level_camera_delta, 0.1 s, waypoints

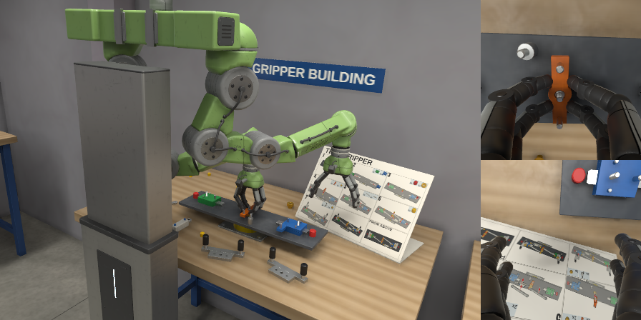R 339 524 1204, 0 100 0, -88 0 47, 126, tips 18 -74 147, 18 74 147, -18 74 147, -18 -74 147. L 56 608 1265, 0 100 0, -84 0 54, 16, tips 19 14 146, 18 -17 146, -18 -17 146, -18 15 146. Base. Camera 1534, 1 32 95, 100 -4 0

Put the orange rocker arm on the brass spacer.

R500500500499501500500i500500500m500500500 L500500500500500500511t500507500i500493500m500493500r500508500 B500500500
